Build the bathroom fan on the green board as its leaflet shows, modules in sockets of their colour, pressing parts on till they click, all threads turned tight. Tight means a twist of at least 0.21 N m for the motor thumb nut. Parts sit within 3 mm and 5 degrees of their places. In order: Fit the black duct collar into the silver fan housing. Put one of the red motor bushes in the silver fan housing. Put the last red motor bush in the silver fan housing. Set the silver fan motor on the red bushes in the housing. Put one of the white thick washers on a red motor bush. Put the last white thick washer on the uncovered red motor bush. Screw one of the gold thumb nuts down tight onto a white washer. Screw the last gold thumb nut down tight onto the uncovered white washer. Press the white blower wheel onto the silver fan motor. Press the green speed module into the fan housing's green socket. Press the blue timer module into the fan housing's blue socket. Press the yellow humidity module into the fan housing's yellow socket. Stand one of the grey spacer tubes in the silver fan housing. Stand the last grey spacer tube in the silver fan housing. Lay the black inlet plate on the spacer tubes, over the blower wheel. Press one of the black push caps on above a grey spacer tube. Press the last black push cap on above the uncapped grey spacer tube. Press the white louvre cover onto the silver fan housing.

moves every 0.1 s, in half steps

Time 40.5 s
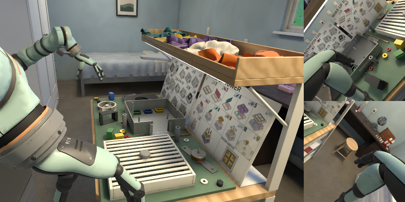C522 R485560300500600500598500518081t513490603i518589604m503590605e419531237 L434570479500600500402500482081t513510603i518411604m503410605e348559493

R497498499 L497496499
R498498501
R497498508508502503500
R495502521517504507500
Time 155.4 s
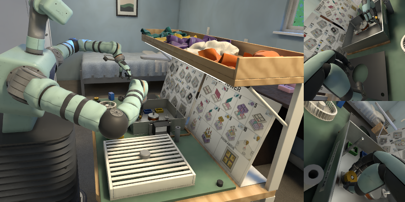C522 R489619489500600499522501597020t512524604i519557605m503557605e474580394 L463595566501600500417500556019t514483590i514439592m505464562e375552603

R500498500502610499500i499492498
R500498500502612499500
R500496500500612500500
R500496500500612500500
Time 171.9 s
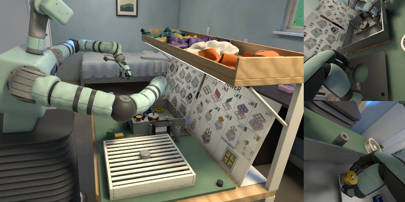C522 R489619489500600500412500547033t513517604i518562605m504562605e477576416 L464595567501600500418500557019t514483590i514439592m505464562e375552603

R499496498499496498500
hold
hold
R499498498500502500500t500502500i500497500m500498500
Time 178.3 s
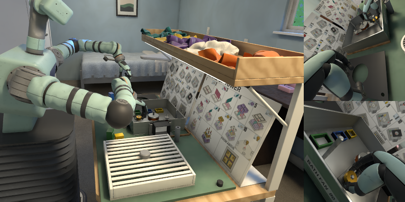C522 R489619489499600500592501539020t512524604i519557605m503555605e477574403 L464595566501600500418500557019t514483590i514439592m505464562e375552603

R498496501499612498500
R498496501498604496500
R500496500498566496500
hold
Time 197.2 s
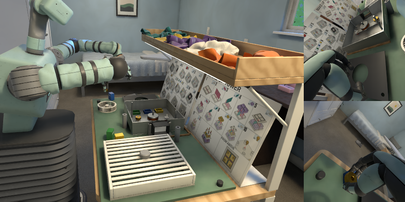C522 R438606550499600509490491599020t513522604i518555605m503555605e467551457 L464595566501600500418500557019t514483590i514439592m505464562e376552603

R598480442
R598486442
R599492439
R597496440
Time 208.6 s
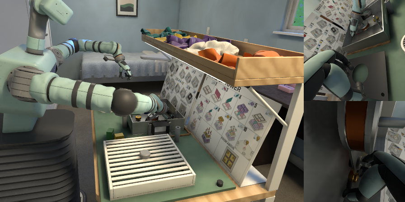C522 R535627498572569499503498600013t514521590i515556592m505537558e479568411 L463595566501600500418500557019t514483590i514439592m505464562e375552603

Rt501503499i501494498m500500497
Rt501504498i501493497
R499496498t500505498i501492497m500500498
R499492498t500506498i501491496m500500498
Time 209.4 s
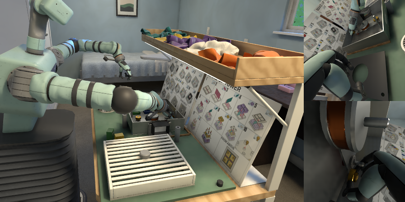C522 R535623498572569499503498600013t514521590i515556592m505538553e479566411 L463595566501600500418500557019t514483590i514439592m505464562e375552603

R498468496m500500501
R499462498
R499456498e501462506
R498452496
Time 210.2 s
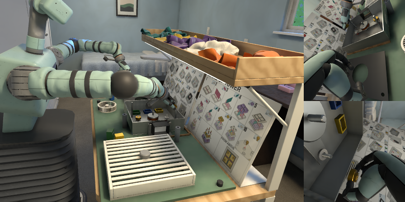C522 R535607498572569499503498600013t514521590i515556592m505538554e479553410 L464595567501600500417500557019t514483590i514439592m505464562e375551603

R498482496
hold
hold
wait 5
R477478499501506511500
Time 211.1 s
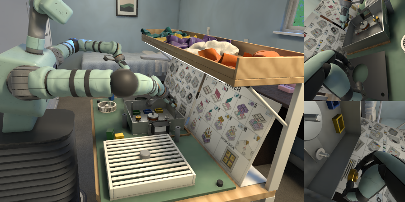C522 R535606498572569499503498600013t514521590i515556592m505538554e479551410 L463595567501600500418500557019t514483590i514439592m505464562e375551603

R457458500500512522500
R439454500501516533500t499502499m500500501
R428462499503518541500t499503499i501494497m500499500
R422474498507520544500t499504499i501493497m500500499
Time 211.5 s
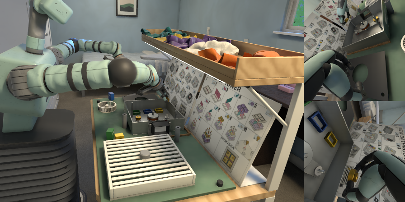C522 R522599499554584494514498599013t514521591i515556592m505537555e478541409 L463595567501600500418500557019t514483590i514439592m505464562e375551603

R422486498508522545500t499504498i501492496
R422492498509522547500t500505498e495476498
R420494499511520546500t500506497i502491496
R420496499514520545500m500500499
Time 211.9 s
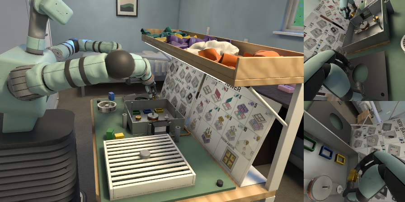C522 R504598499522597494530499595012t514522590i514555592m505538553e477536408 L464595567500600500418500557019t514483590i514439592m505464562e375552603

R421494496516522544500t500506498
R420496494516522544500
R421496496518520543500
R421498496520520544500
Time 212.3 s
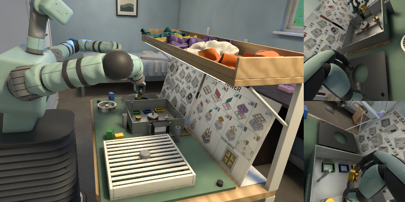C522 R486597499491599506546499589012t513522591i515555592m505538552e476536403 L463595566501600500418500557019t514483590i514439592m505464562e375552603

R420500494522520543500
R420498494523520540500
R419500495525520539500
R419508495527520538500
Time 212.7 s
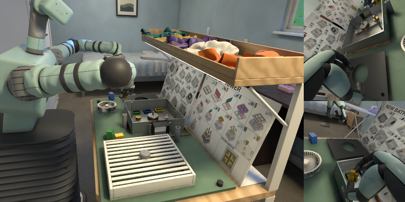C522 R468598499465590527559499581012t513522591i515555592m505538552e476541397 L463595566501600500418500557019t514483590i514439592m505464562e375552603

R420520494527518535500
R432540495524514528500
R446562496517512520500
R464578496511508512500t501504498i501492497
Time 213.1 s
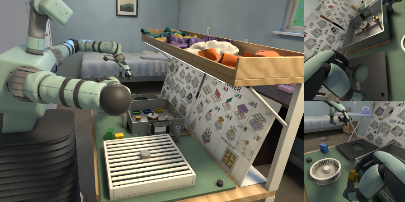C522 R454606500452575546569500573012t513522591i515555592m505538552e476562391 L463595566501600500417500557019t514483590i514439592m505464562e375552603

R478580496505502506500t500502499i500495498
R486570498t500501499m500500501e487564500
R490554498e490544503
R495528498e494524501
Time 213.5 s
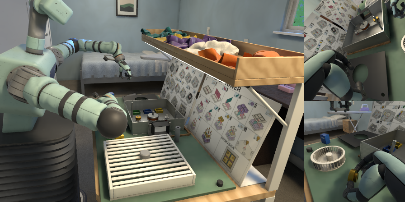C522 R450622500450572548569500572013t514521591i514556592m505538553e473577391 L464595566501600500417500557019t514483590i514439592m505464562e375552603

Rm500500501e498508501
hold
hold
R499500498m500500501
R499504498
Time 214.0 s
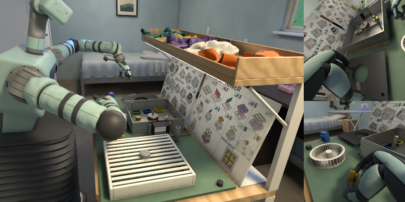C522 R450623500450573548569500572013t514521591i514556592m505538554e473579391 L463595566501600500418500557019t514483590i514439592m505464562e375552603

R499506498501502502500
R497506499
R497506499503500501500
R499506498
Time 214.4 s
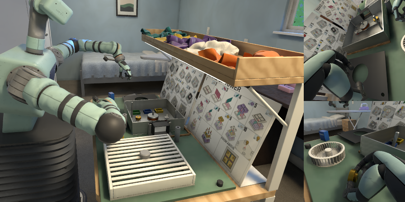C522 R450625500450572549570500572013t514521591i514556592m505538555e472581391 L463595566501600500418500557019t514483590i514439592m505464562e375552603

R499506498501500502500
R497506499501500502500
R497504499
hold
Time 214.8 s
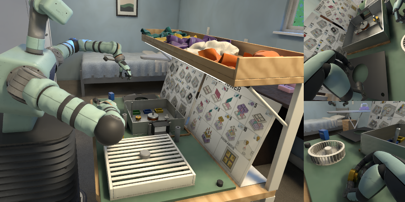C522 R450627500449571549570500572013t514521590i514556592m505538555e471582390 L463595566501600500417500557019t514483590i514439592m505464562e375552603

Rt499502499
Rt499503499i501494498m500500499
Rt499504498i501493497
Rt500502499i501496498
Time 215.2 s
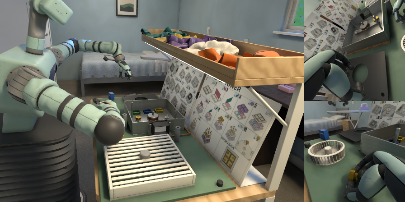C522 R450627500449571549570500572012t514522590i514556592m505538554e471583390 L463595566501600500417500557019t514483590i514439592m505464562e375552603

Rt500499500i500499500m500500501
Ri500501500m500500501
Rt500498500i500502500
Rt500497500i500502500
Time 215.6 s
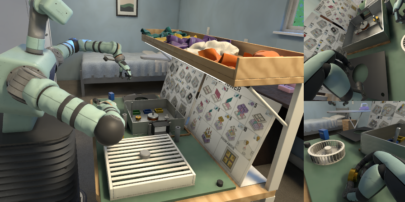C522 R450627500449571549570500572015t514520590i514557592m505538555e471583390 L464595566501600500418500557019t514483590i514439592m505464562e375552603

Rt499496500i499503500
Ri499503500
Ri499504500m500500502
Rm500499504
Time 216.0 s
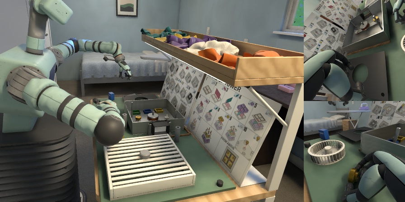C522 R450627500449571549570500572020t513517590i514561592m505538555e471583390 L463595566501600500418500557019t514483590i514439592m505464562e375552603

Rm500500505
Rm500500504
Rm500500503
Rm500499502
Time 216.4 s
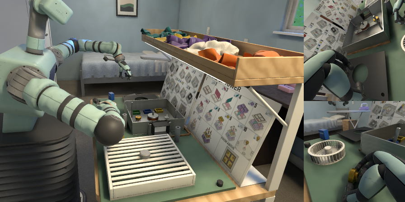C522 R450627500449571549570500572021t513516590i513563592m505536562e471583390 L463595566501600500418500557019t514483590i514439592m505464562e375552603

hold
Rm500500501
R499494498499500498500
R499490498495500494500
R497486499488500486500
R497486499479500477500
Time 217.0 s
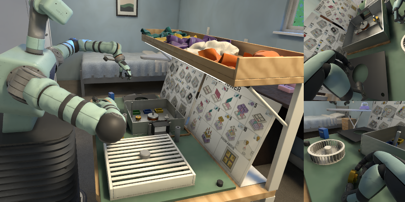C522 R450626500453576546570500572021t513516590i513563592m505537562e473580392 L464595566501600500417500557019t514483590i514439592m505464562e375552603

R497488499471500470500e525452552
R496490500465500464500e528446571
R496492500461500459500
R497494499460500458500
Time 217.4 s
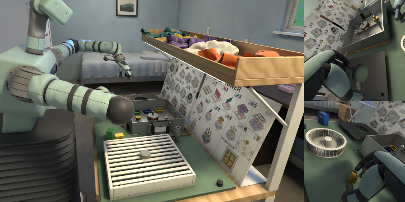C522 R450625499475594524570500572021t513516590i513563592m505537562e478570406 L463595566500600500417500557019t514483590i514439592m505464562e375552603

R496494500459500456500
R496494500456500455500
R496494500457500457500
R496496502459500456500e472444620
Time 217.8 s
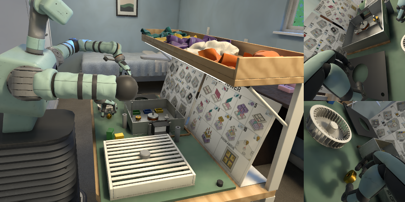C522 R451625499507600494570500572021t513516590i513563592m505537562e478560430 L463595567500600500418500557019t514483590i514439592m505464562e375552603

R494498501459500456500
R494498501460500458500
R496498500462500461500
R496500500466502466500
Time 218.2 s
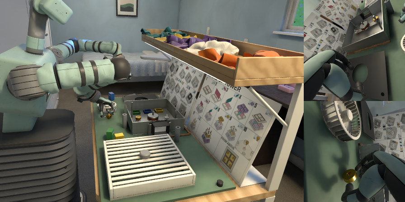C522 R452625498536586465569500572021t513516590i513563592m505537562e469549454 L463595567500600500417500557019t514483590i514439592m505464562e376552603

R496502500474502471500
R496502500480500479500
R496502497486500487500
hold
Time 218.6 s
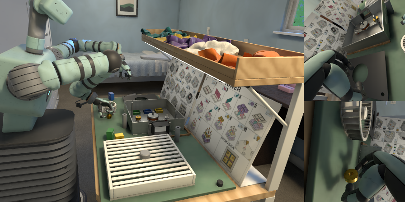C522 R452625498550572452570500572021t513516590i513563592m505537562e459546466 L463595567501600500418500557019t514483590i514439592m505464562e376552603

R497500499
hold
hold
hold
R498498496t501505500i501495499
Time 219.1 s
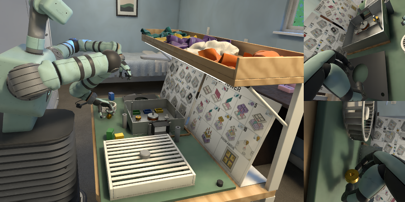C522 R451625498550572452570500572021t513517590i513563592m505537562e459546466 L463595567501600500418500557019t514483590i514439592m505464562e376552603

R500500496
Ri501495500
Ri500495500
Ri500495500
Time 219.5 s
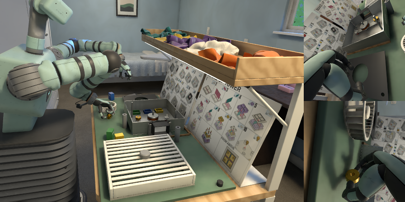C522 R452626498550572452570500572013t514521591i514557592m505537562e459547466 L463595567501600500417500557019t514483590i514439592m505464562e376552603

Rt500498500i500499500
Rt500502499i501497498m500500499
Rt500506498i501495497m500500497
Ri501494497
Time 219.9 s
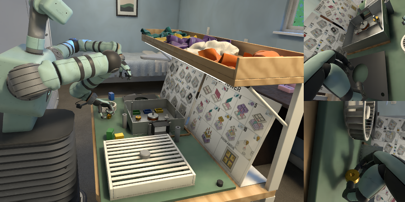C522 R452626498550572452570500572012t514521590i515556591m505537560e459547466 L463595567501600500418500557019t514483590i514439592m505464562e376552603

Rt501508498i501492498m500500497
Rm500500497
hold
Rm500500497
hold
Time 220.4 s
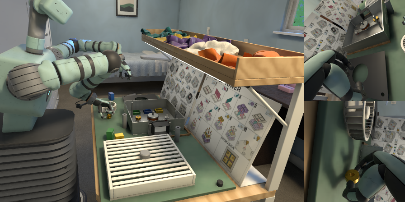C522 R452626498550572452570500572012t514522591i514555592m505537557e459546466 L463595567501600500417500557019t514483590i514439592m505464562e376552603

R499494498
R499490498m500500498
R499488498505500504500
R498486496511500512500
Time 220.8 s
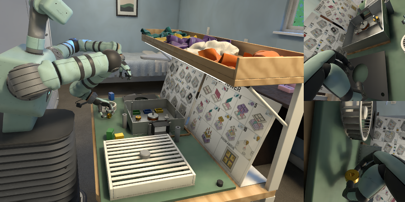C522 R452625498549574453570500572012t514522591i514555592m505537554e460546465 L463595567501600500418500557019t514483590i514439592m505464562e376552603

R500488496519500519500t500507497m500501499
R500490496527500526500e554526431
R500494496531500534500
R501498497533500537500
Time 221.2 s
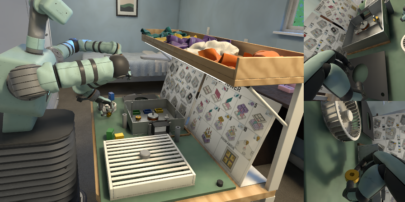C522 R451623498533589468570500572012t514522591i514555592m505538553e470550451 L463595567501600500418500557019t514483590i514439592m505464562e376552603

R501498497535500538500
R500498496538500539500
R500498496538500539500
R500498496538500539500
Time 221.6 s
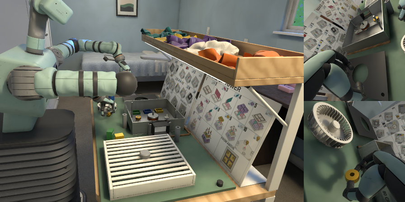C522 R451624499505600494570500572012t514522591i514555592m505538553e478560429 L463595566501600500417500557019t514483590i514439592m505464562e375552603

R500498496539500541500
R500500496539500541500
R501500497538500539500
R501500497537500537500
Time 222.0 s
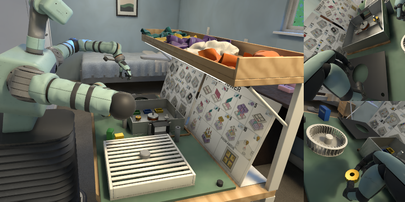C522 R450624500476594523570500572012t514522590i514555592m505538553e478571407 L464595566501600500418500557019t514483590i514439592m505464562e375552603

R498500496535500536500
R498502496534500534500
R499502498528500528500
R499502498523500522500
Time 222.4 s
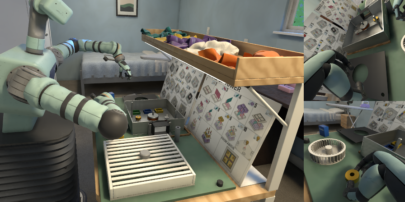C522 R450624500455578543570500572012t514522590i514555592m505538553e473580393 L463595566501600500417500557019t514483590i514439592m505464562e375552603

R499502498515500517500
R499502498511500512500
R497500499508500507500
hold
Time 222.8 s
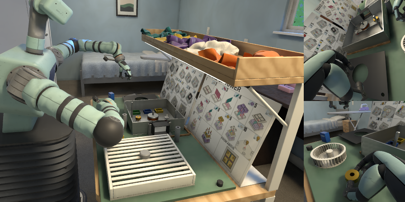C522 R449625500448569550570500572012t514522590i514555592m505538553e471584390 L464595566501600500417500557019t514483590i514439592m505464562e375552603

hold
hold
R499502498e505492504
R499506498e505496504
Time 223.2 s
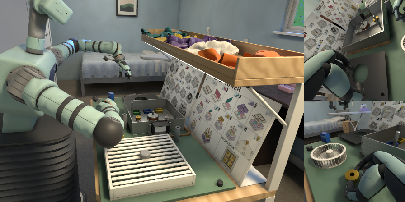C522 R449625500448569550570500572012t514522590i514556592m505538553e471583390 L463595566501600500418500557019t514483590i514439592m505464562e375552603

R499506498e499502503
R496506497e498506501
R496506497e498504501
R499506498e499506503
